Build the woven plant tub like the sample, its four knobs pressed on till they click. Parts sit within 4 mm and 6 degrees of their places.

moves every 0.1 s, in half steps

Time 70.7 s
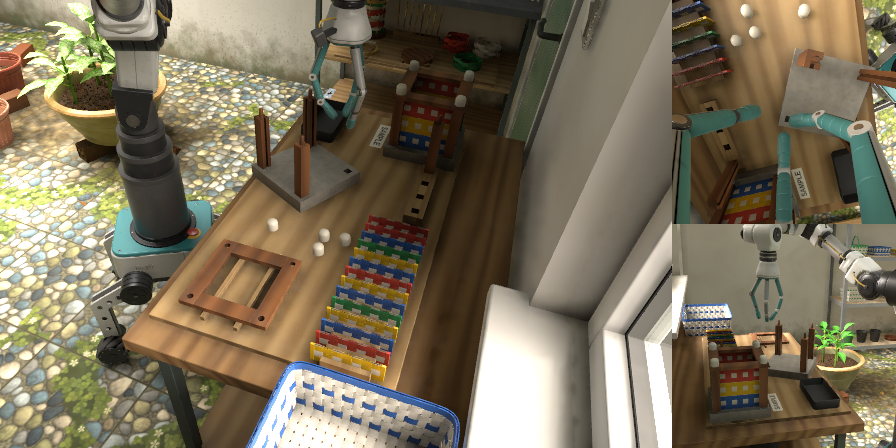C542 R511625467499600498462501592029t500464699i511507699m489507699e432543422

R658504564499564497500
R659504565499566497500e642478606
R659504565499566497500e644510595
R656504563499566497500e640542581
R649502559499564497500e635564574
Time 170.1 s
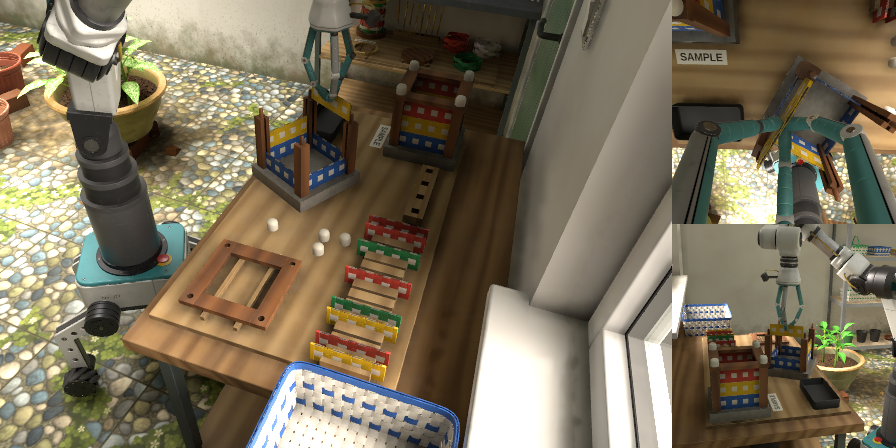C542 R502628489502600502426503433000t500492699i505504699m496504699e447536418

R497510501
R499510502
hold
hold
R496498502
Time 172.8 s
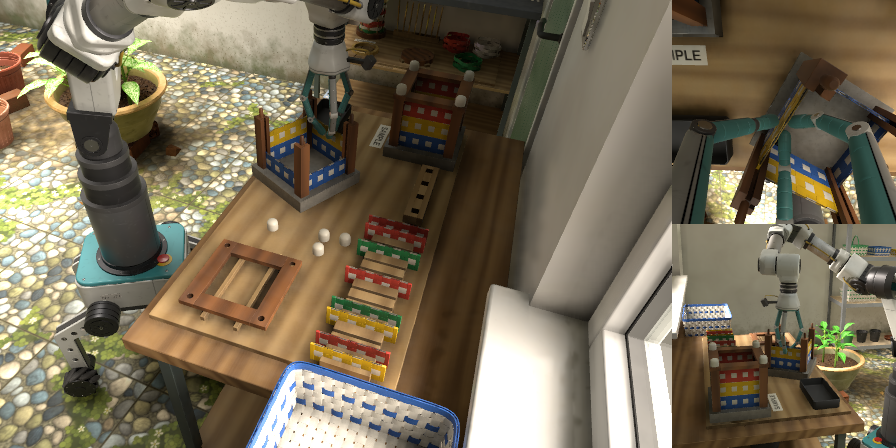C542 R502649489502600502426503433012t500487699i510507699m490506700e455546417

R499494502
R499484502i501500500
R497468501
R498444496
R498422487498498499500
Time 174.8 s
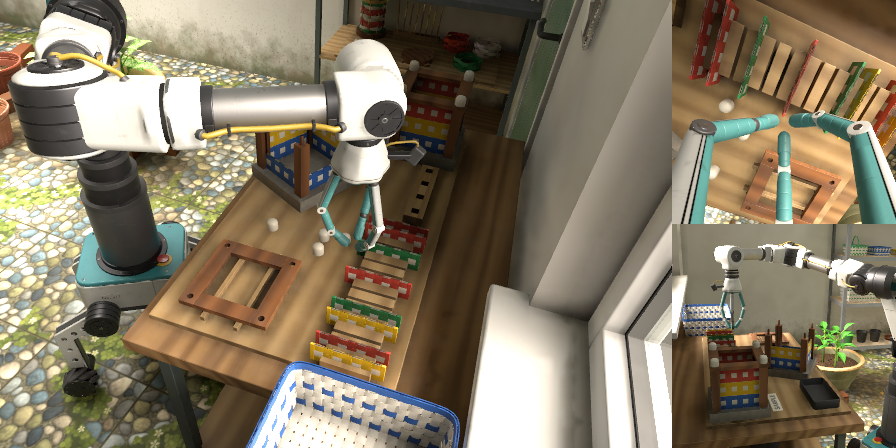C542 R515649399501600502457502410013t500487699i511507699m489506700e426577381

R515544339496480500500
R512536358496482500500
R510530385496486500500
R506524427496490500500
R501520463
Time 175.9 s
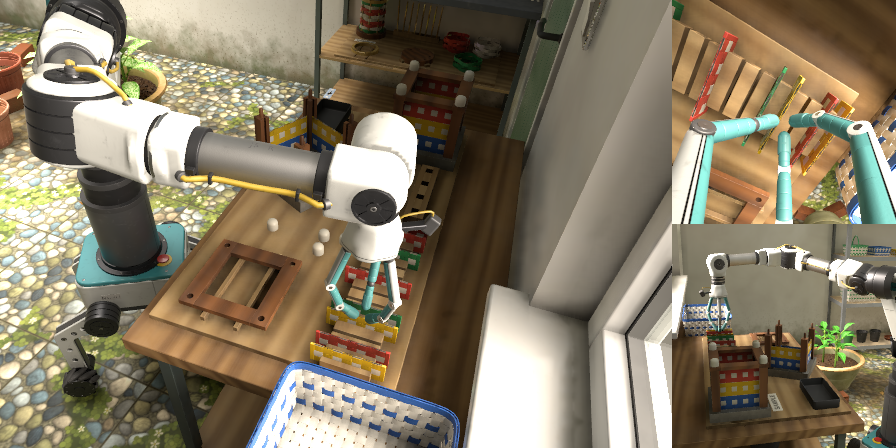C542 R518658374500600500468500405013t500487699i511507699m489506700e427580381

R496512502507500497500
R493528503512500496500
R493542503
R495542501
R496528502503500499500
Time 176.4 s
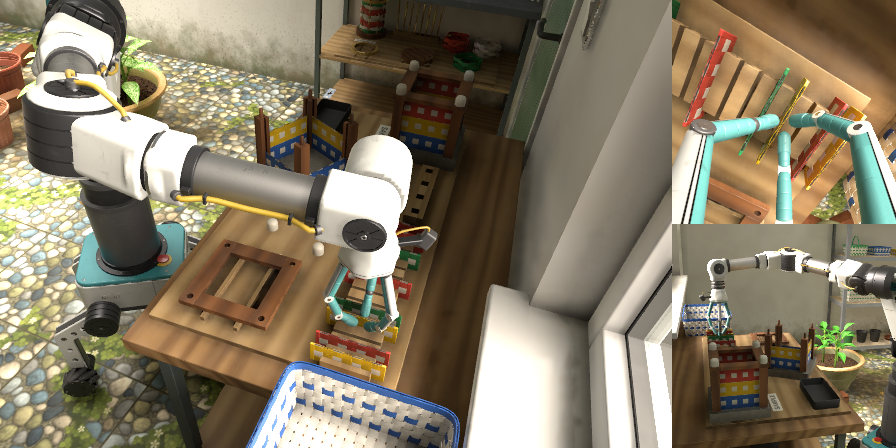C542 R518664374502600505468505406013t500487699i511507699m489506700e426583380

hold
hold
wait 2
Rt500505500i496497500m504497500
hold
Rt500505500i496498500m504497500
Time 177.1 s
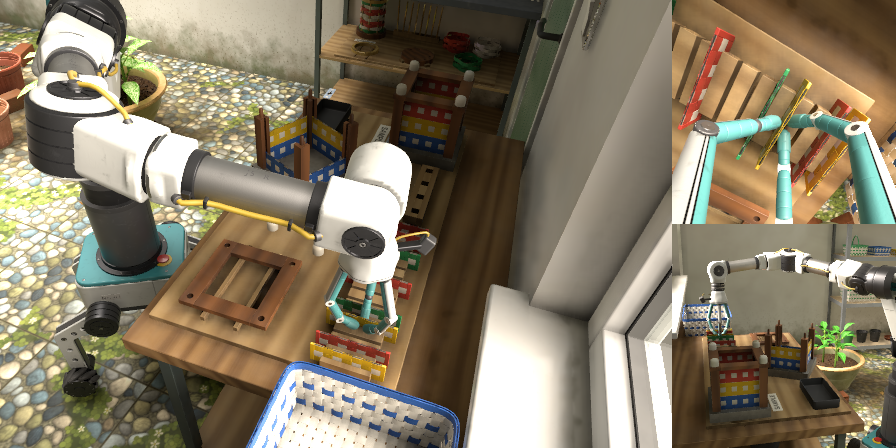C542 R518665374502600506468506406007t500490700i509505700m491505700e427583380

Rt500500499i499500500m505497500
Rm505497500
Rt500502499i499499499m502498499
Rt500509498i492495497m506496497
Rt500514496i486492494m512492494
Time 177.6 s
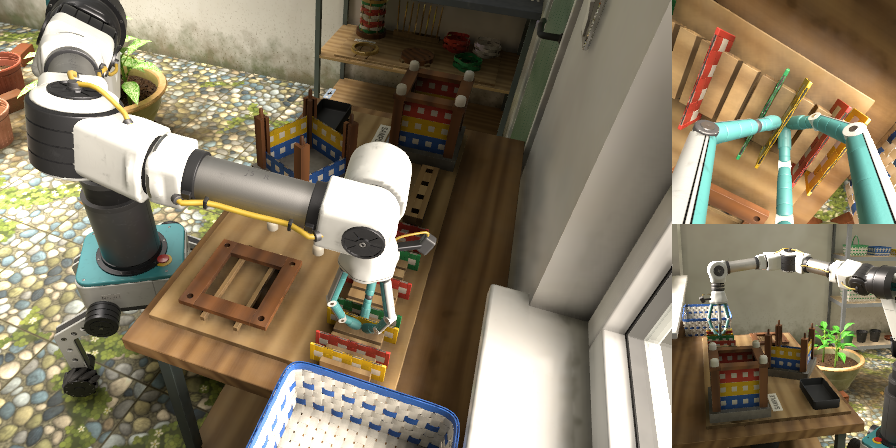C542 R518665374502600506468506406003t500490699i506505699m495504700e427583380

Rt500515495i484490493m516489492
Ri486489493
R493490503t500514495m515488492
R493478503
R495464501e504502500
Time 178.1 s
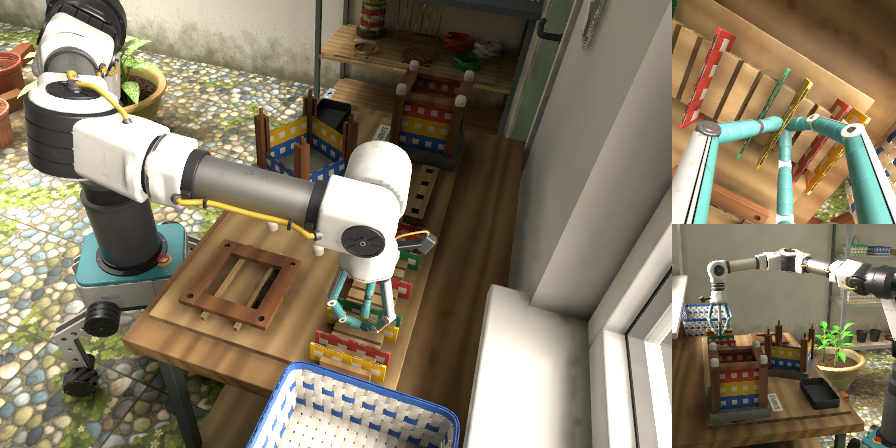C542 R518665374502600506468506406000t500492699i505504699m496504699e426583380

R496452502e505496503
R493444512500502500500i485490493m516489492
R485438528500504500500
R475434557500508500500
R460436586500514500500
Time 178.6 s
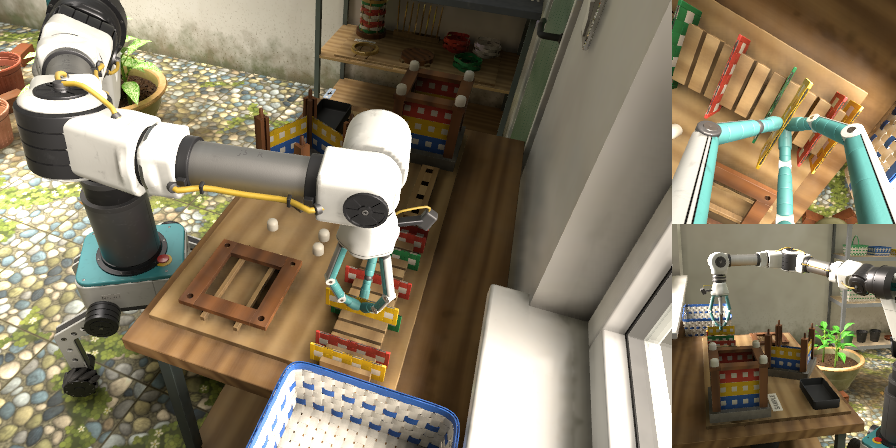C542 R516655378502600506466506406000t500492699i504504699m496504699e424583379

R450436615499518502500
R441436637499520502500
R437434649499522502500
R433434655499524502500
R431434654499524502500
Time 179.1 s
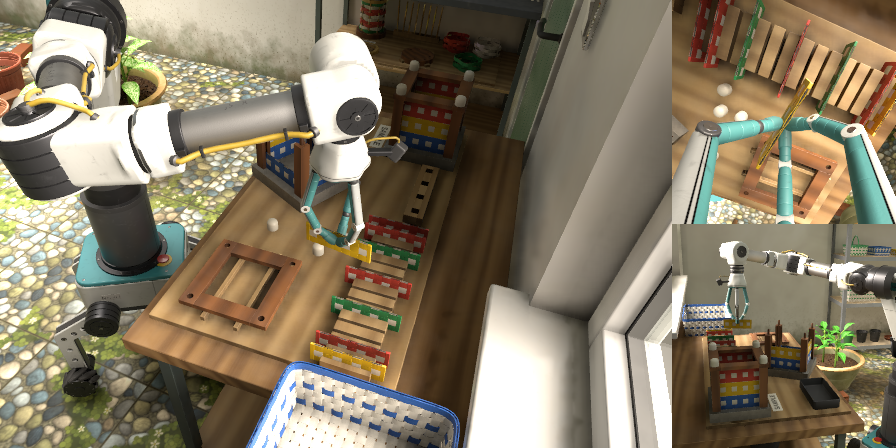C542 R506643403503600504453505412000t500492699i504504699m496504699e419588377

R432434657499524502500
R432434657501524503500e511452509
R432434657502524501500
R432436657502524501500
R433434655502524501500
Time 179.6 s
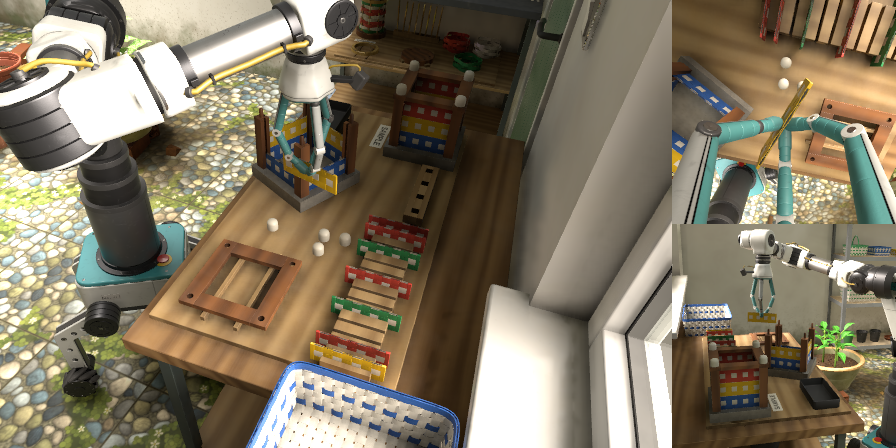C542 R494631430503600503441504419000t500492699i504504699m496504699e421577379

R435438655501524503500
R436444650501524503500
R441458637502522501500
R450472619502518501500
R462488587502514501500e519456530
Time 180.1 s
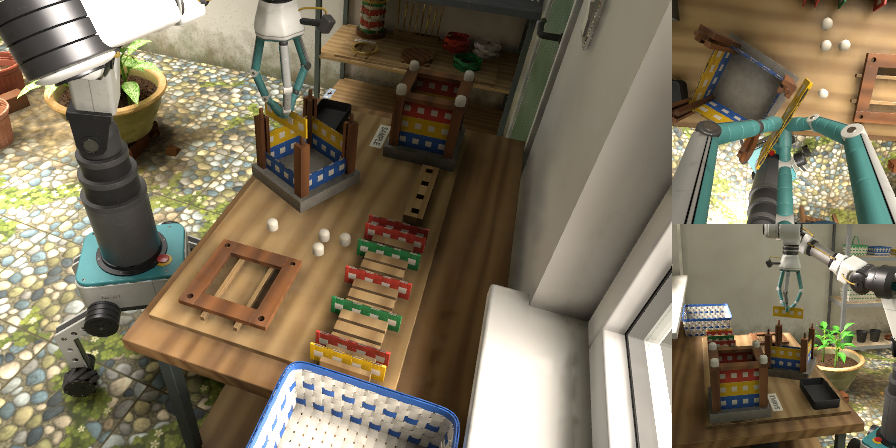C542 R481620461503600501428503431000t500492699i504504699m496504699e426556389

R477504554
R490510524
R495510509
R496502502503500499500
hold
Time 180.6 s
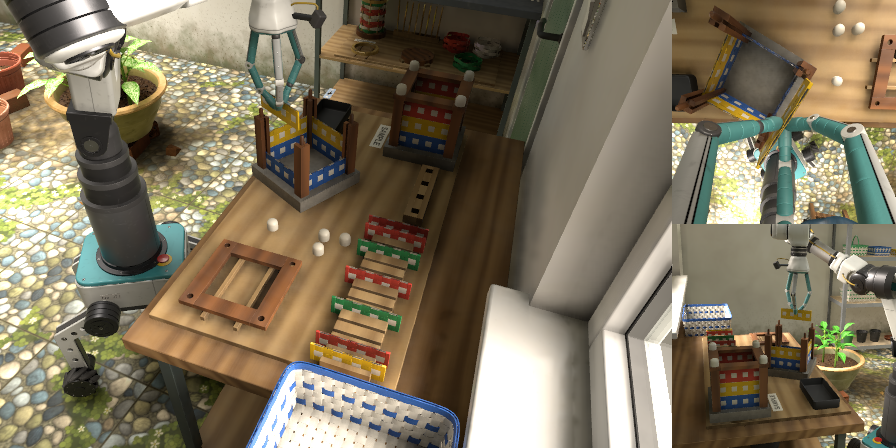C542 R478622467502600502426503433000t500492699i504504699m496504699e428553391

R499498502
R499498502
hold
R499500502
R499504502499498502500
R499508502
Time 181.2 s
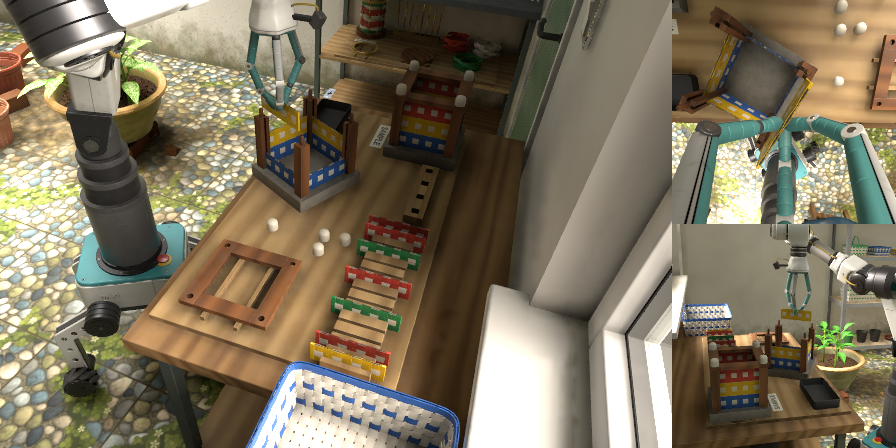C542 R478622467502600502426503433000t500492699i504504699m496504699e428553391

R499510502
R499512502500500500500
R499514502
R499514502
R499514502
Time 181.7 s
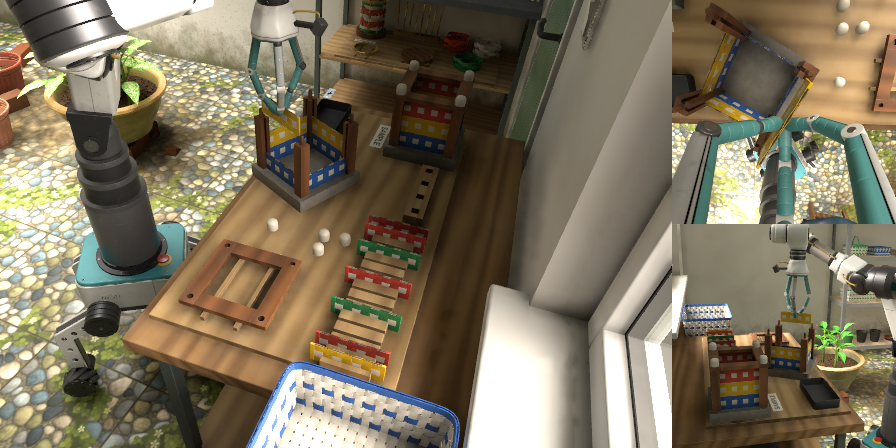C542 R478625467502600502426503433000t500492699i504504699m496504699e429554391

R496512502
R496512502
R496512502
R499514502
R499514502
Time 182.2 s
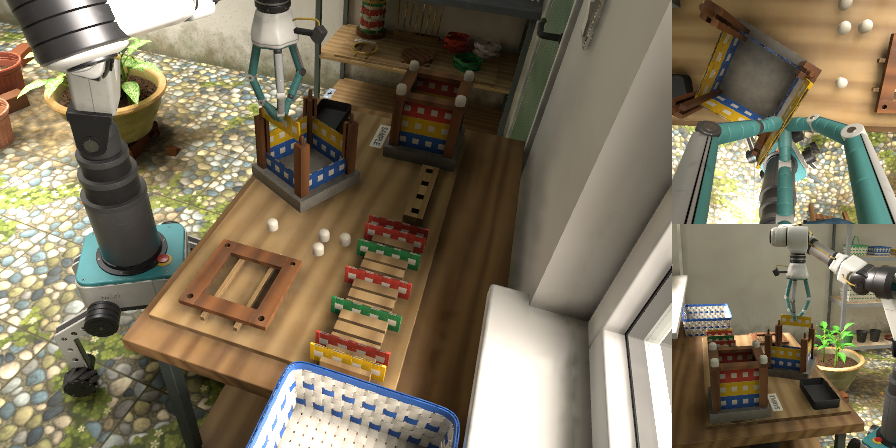C542 R478628467502600502426503433000t500492699i504504699m496504699e429555391

R497512501
R496508502
hold
hold
hold
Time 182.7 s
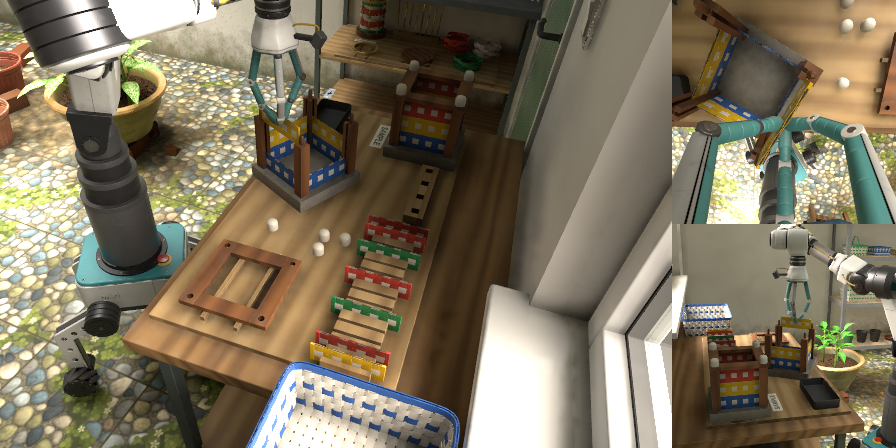C542 R478630468502600502426503433000t500492699i504504699m496504699e430555391

hold
R499526502
R499556502
R499584502
R497594501
R496580502
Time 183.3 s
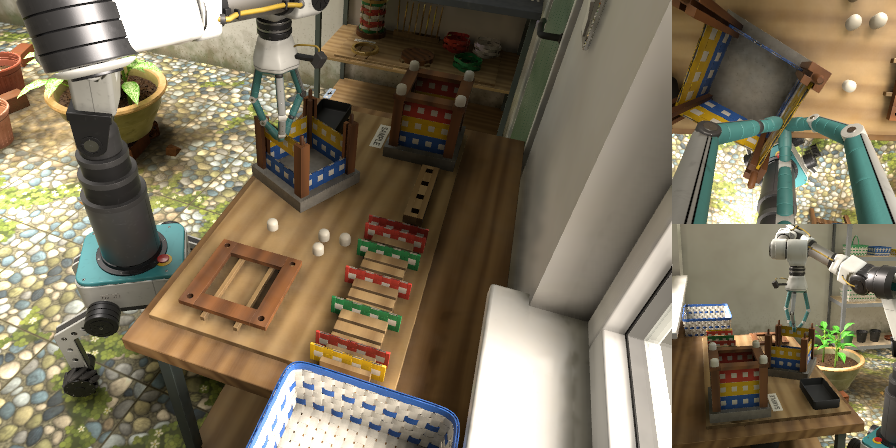C542 R479641467502600502426503433000t500492699i504504699m496504699e432558390

R496558502
R496532502
hold
hold
hold
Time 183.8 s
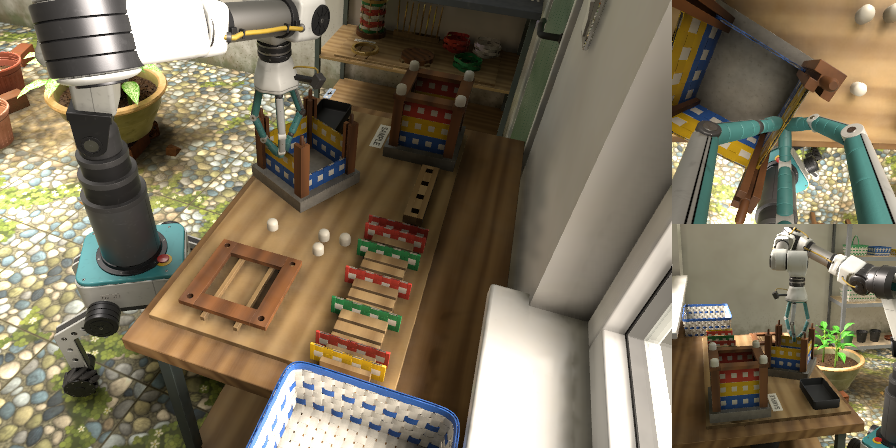C542 R478649467502600502426503433000t500492699i504504699m496504699e433560390

hold
Rt500507498i493494497m508494497
Rt500499500i500500501m500500501
R499498502i501500500m499500500
Rt500499500i501501500m499501500
Rt500499499i502501499m498501499
Rt500498500i502501500m498501500
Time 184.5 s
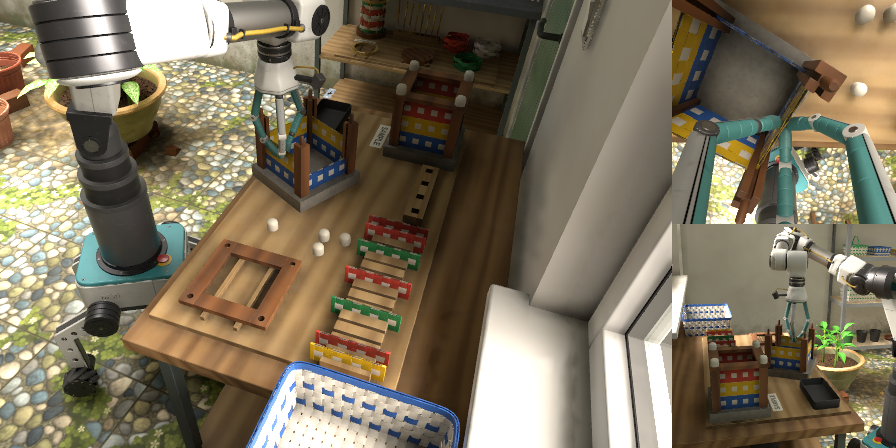C542 R478649467502600502426503433006t500489699i507506699m494506700e433560390

Rt500497500i503501500m497501500
Rt500498500m496502500
Ri503501500m496501500
hold
R496490502
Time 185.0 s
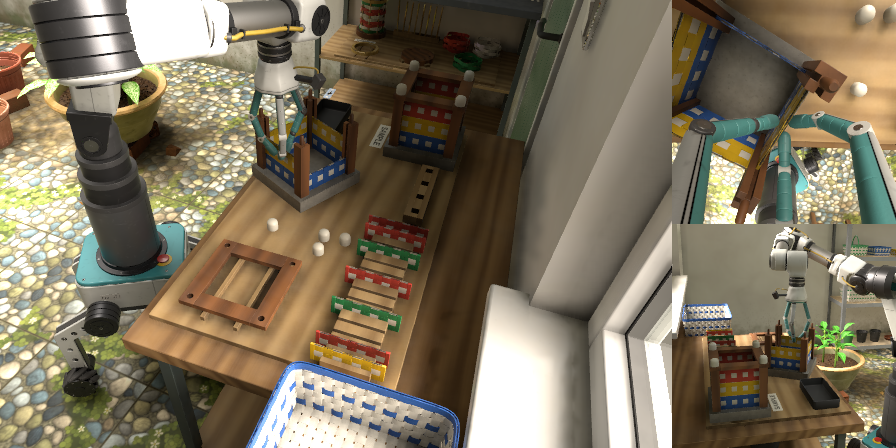C542 R478649467502600502426503433013t500487699i510507699m489507700e433560390

R497476501e493510491
R498454499i501500501
R500430496
R505410475500496500500
R515396444498492499500
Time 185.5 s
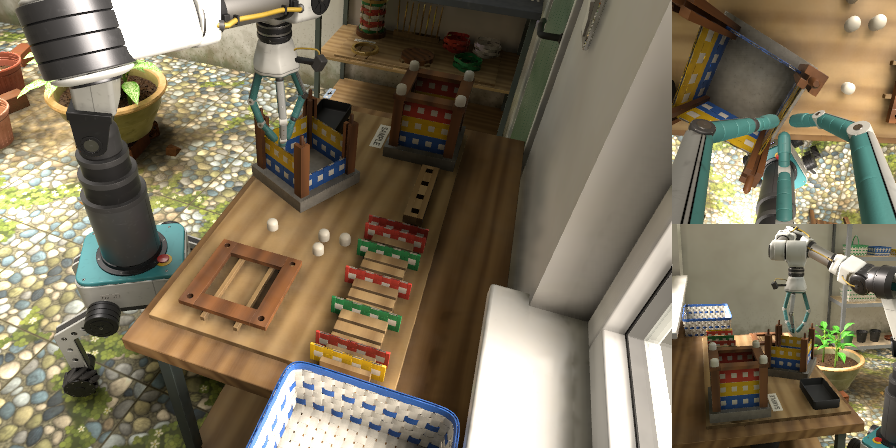C542 R479638466502600502427503432014t500487699i511507700m489507700e431559389

R523406407498488499500
R532434377497484501500
R540472356499482502500
R543510342497478501500
R547536332497478501500
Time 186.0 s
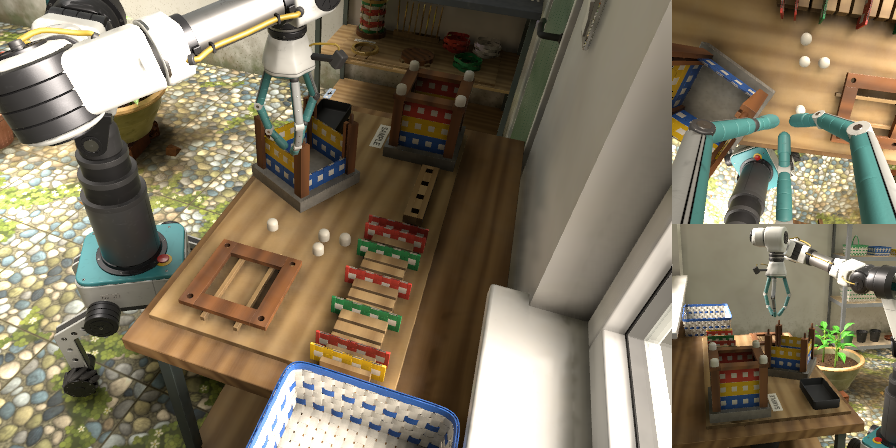C542 R487629440502600503435503424014t500487699i511507700m489507700e421572381

R547550328496478500500
R547554328496478500500
R547556328495478501500
R547556328495478501500
R548556326495478501500
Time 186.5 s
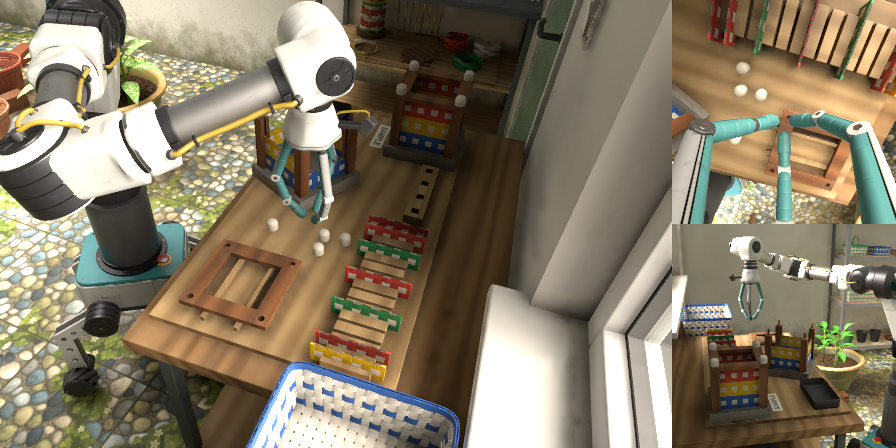C542 R497640406501600502447502415014t500487699i511507700m489507700e417595376

R546554325496476500500
R546554325496476500500
R547554328496478500500
R544552333494478499500e522430506
R540544347495480497500e534422513
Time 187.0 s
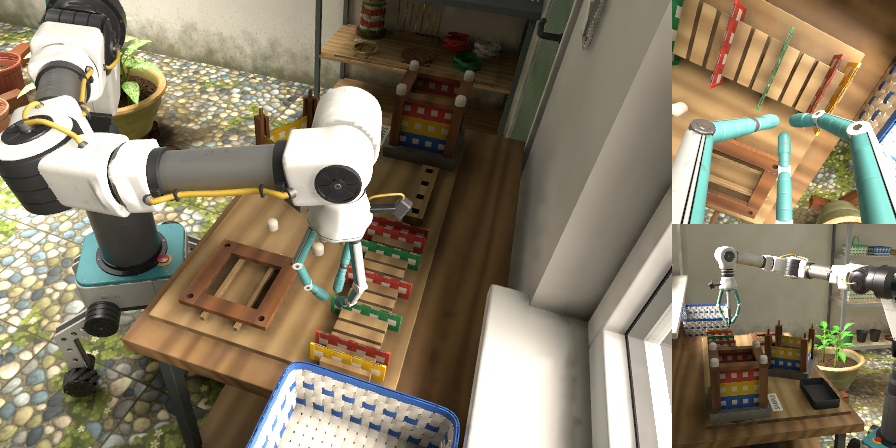C542 R507651373499600502461502408014t500487699i511507700m489507700e418593376

R535536367495484497500e544432519
R528526403495488497500
R517522445
R506518478
R499510495
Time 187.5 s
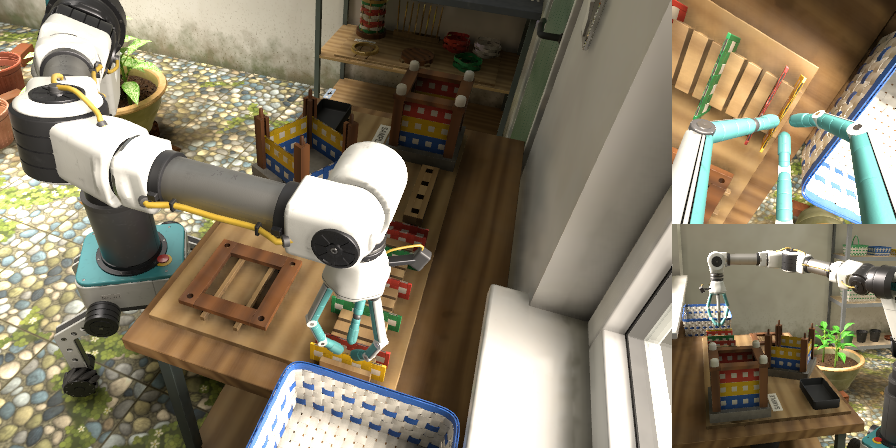C542 R512657357500600500467500406014t500487699i511507700m489507700e424584379

hold
hold
hold
R495508504507500497500
R493518503512500496500
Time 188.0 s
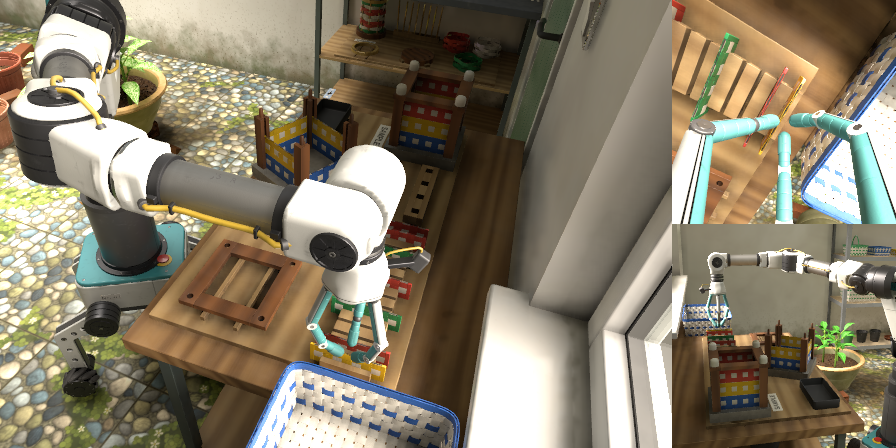C542 R512658357501600502467502405014t500487699i511507700m489507700e423584379

R492528502512500496500
R495530501
R493528503
R493526503
R493518503
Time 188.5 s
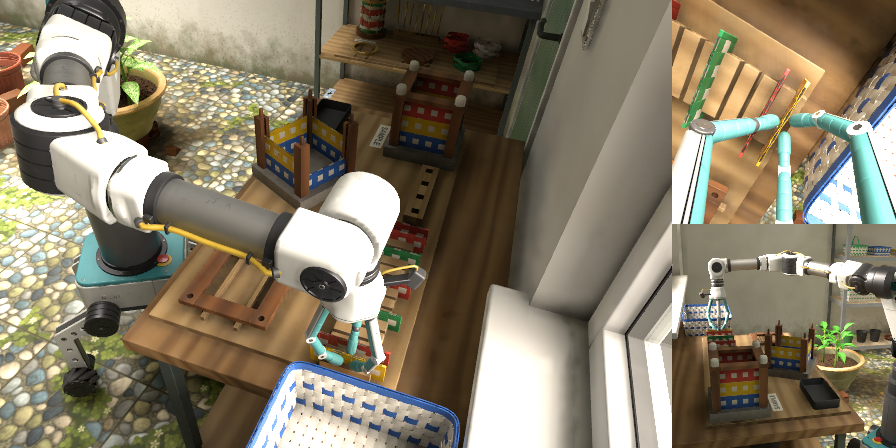C542 R512664357502600506467506406014t500487699i511507700m489507700e423587378

hold
hold
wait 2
Rt500504501i495497500m505497500
hold
Rt500504500i495497499m505497499
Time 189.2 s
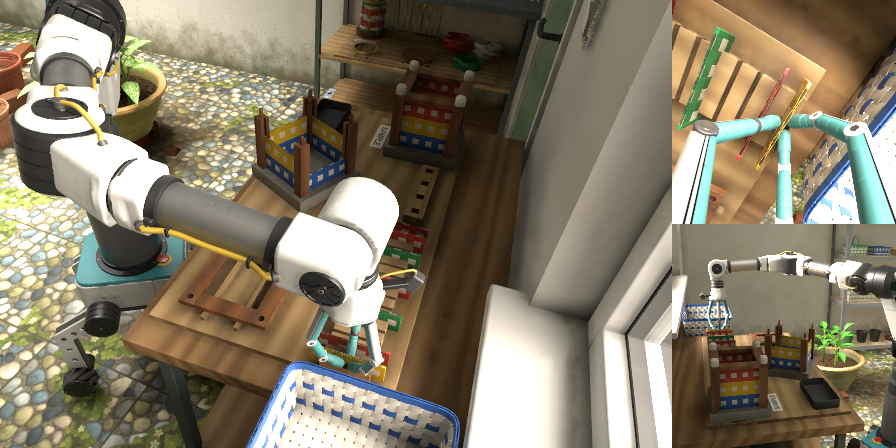C542 R512666357502600506467506406007t500490700i508505700m492505700e423588378

Rt500501500i495497500m505497500
Ri499499499m505497499
Rt500502499m501499499
Rt500508497i494496497m506496497
Rt500512495i486491494m512492494
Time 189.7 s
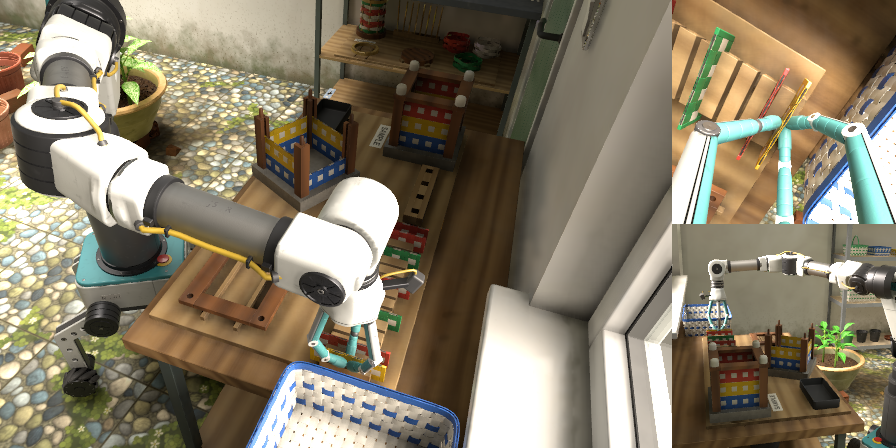C542 R512666357502600506467506406003t500490700i506504699m495504699e423588378

Rt500515494i482489492m517489492
hold
R493490503i484490493
R493478503
R493464503
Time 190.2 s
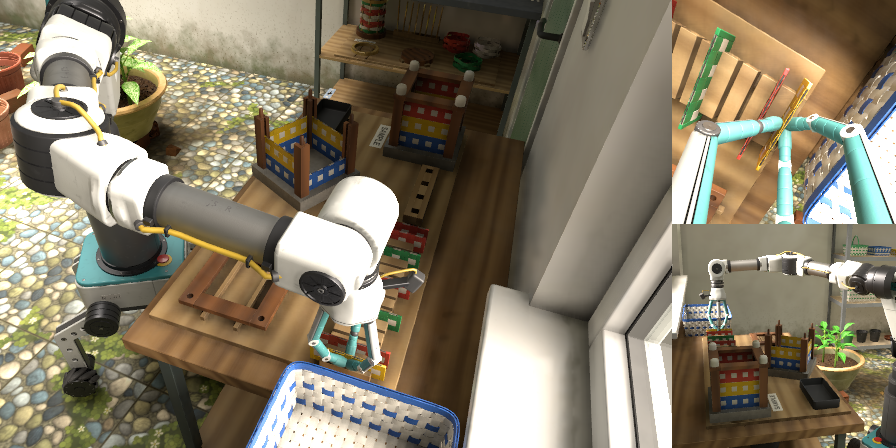C542 R512665357502600506467506406000t500492699i504504699m496504699e423587378

R495452504
R495442513500496500500
R493434531500492500500
R490432564500484500500
R486434601498474499500
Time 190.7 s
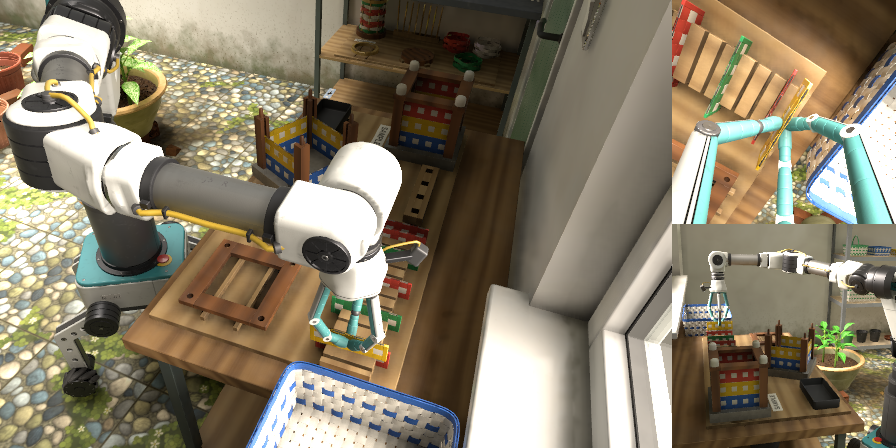C542 R512654360502600506471506405000t500492699i504504699m496504699e422586378

R483438637497462501500
R482438662497454501500
R481438675497450501500e502488501
R480438681498450499500
R481438684500450500500
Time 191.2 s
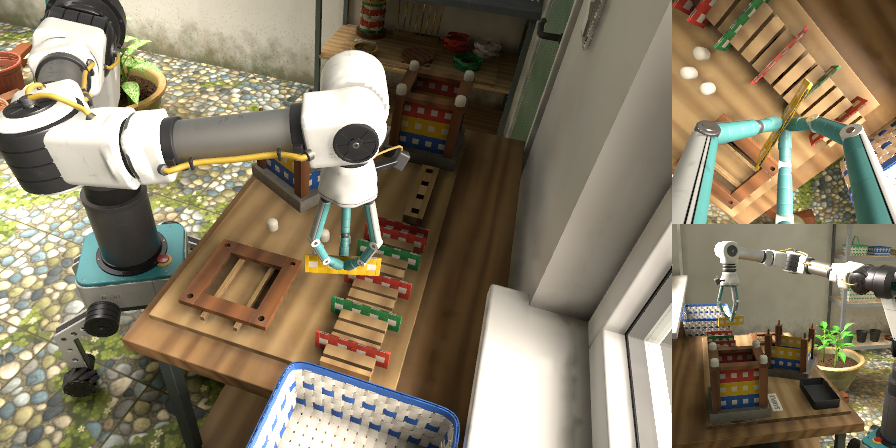C542 R509643390501600504499504400000t500492699i504504699m496504699e420586377

R481438684500450500500
R482438685500448500500t500513496i485489492m516489492
R482438685500448500500
R482440685502448501500
R484440686502448501500e557408557
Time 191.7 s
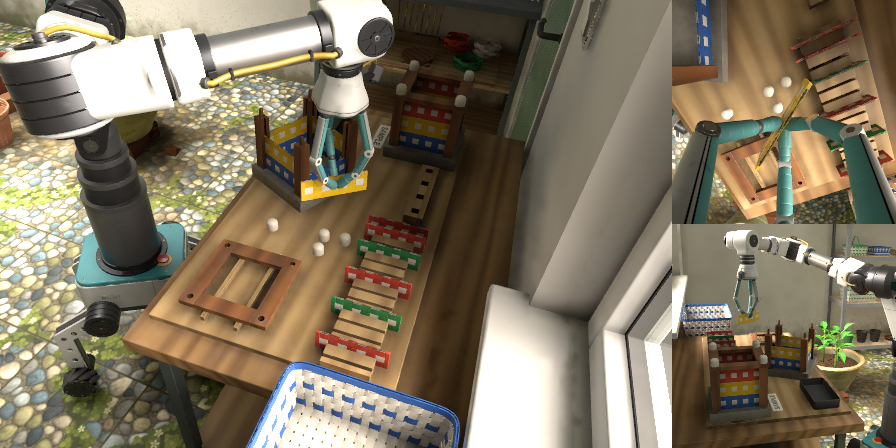C542 R506631426500600503534502406000t500491699i504503699m496503699e426568383

R484442682502450501500
R485442677502452501500
R485450661502456501500
R485462638502462501500
R489480601502472501500
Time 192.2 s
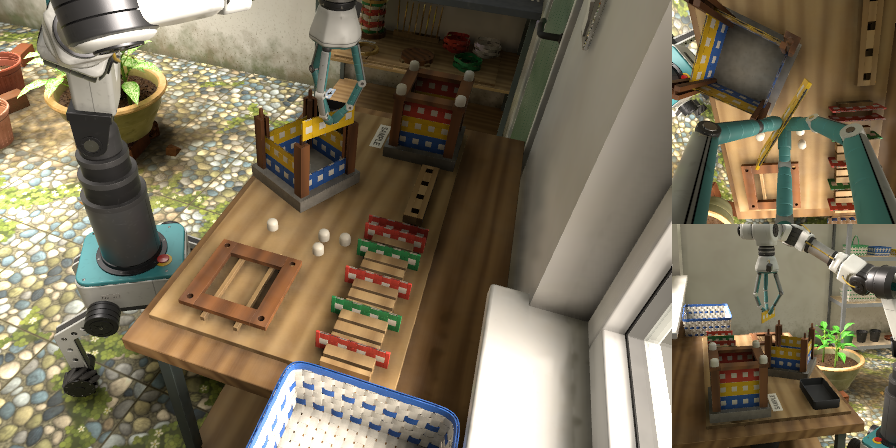C542 R503621459498600502562503421000t500491699i504503699m496503699e437551398

R493498559
R496508526
hold
hold
hold
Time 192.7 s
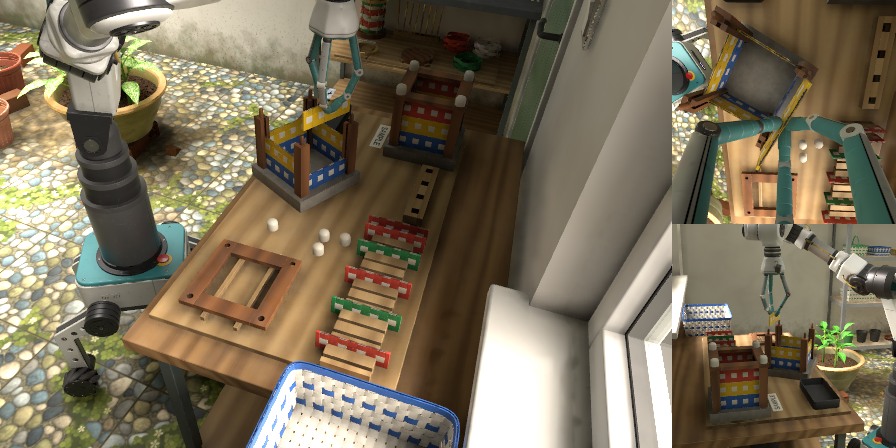C542 R502622466498600502567503426000t500491699i504503699m496503699e440548401

hold
hold
R498500503501500498500
R500504504499498497500
R500506504
R501508503
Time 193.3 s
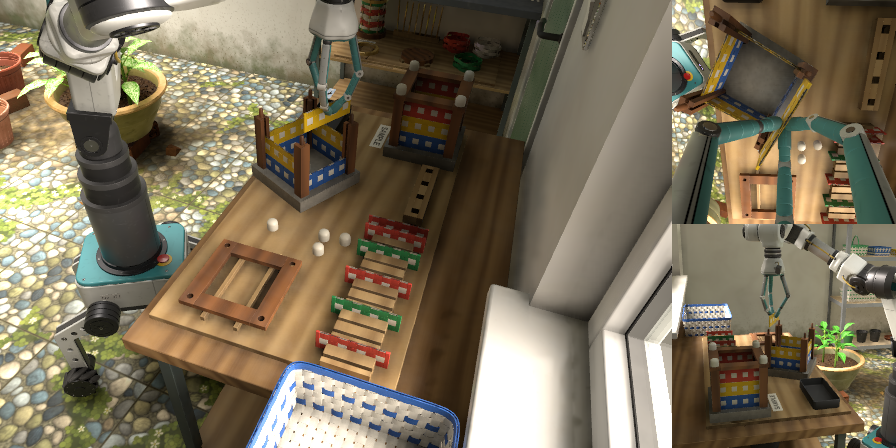C542 R502623467499600502568503426000t500491699i504503699m496503699e440549401

R499510502
R499512502
R497512501
R496512502
R496510502
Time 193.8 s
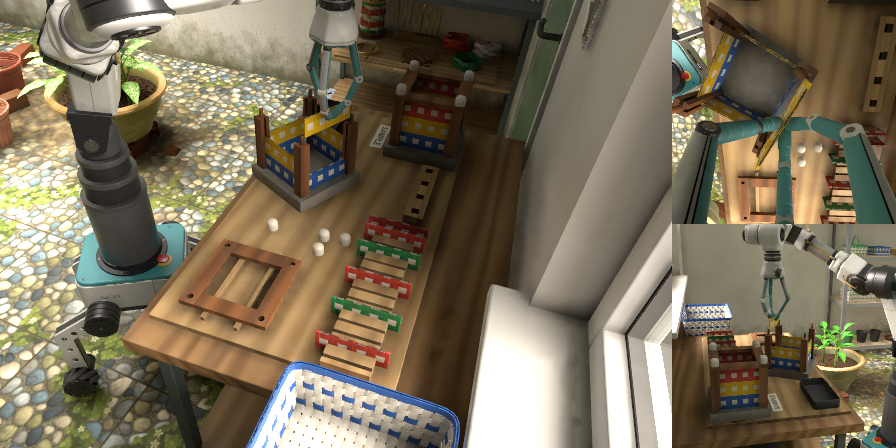C542 R502625467499600502568503426000t500491699i504503699m496503699e441549401

R496510502
R499510502
R499512502
R499512502
R496512502
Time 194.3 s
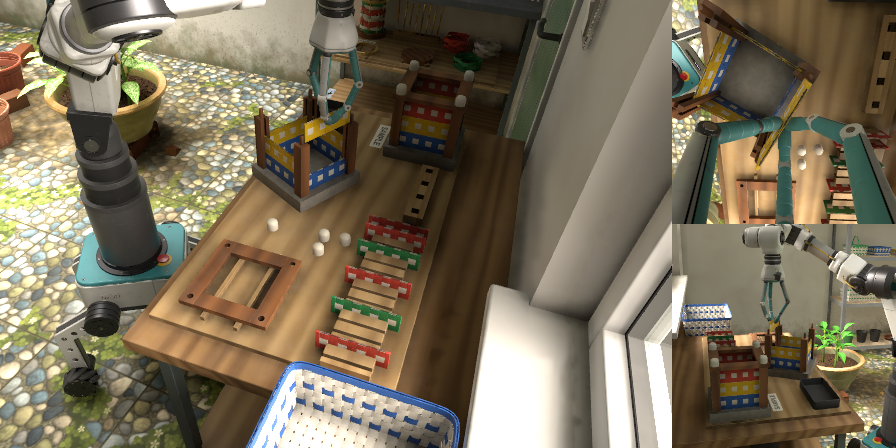C542 R503628467499600502568503426000t500491699i504503699m496503699e441550401

R496512502
R496510502
hold
R499502502
hold
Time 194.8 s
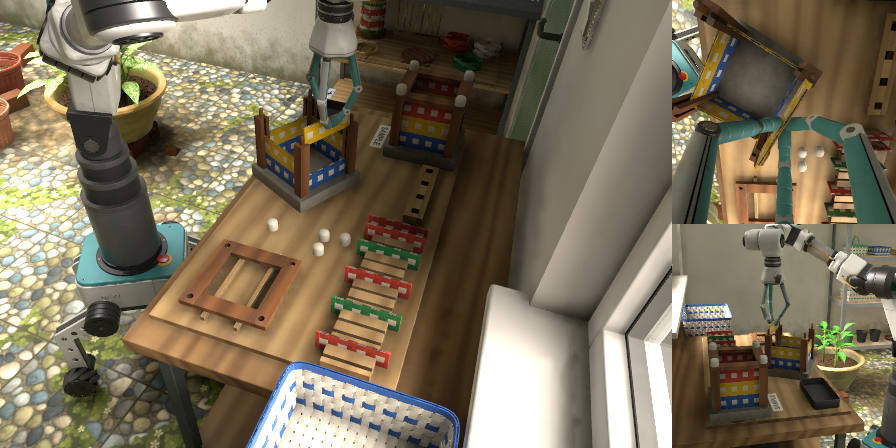C542 R502630467499600502568503426000t500491699i504503699m496503699e442551401

hold
hold
R497526501e506522490
R496554502
R496584502
R497594501
